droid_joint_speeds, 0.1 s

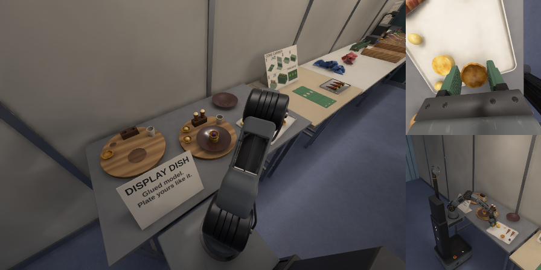R joints 59 39 87 -20 37 -132, 323 -515 68, -1 -37 -93, -100 5 0, 52. Torso joints 509. Base. Head -35 47. Camera 5 120 657, 56 -39 -73, -57 -82 0

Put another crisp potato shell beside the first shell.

[-0.38, -0.34, 0.35, -0.03, 0.00, 0.08, 0.46, 0.000, 0.000, 0.000, 0.00, 0.00, 0.00]
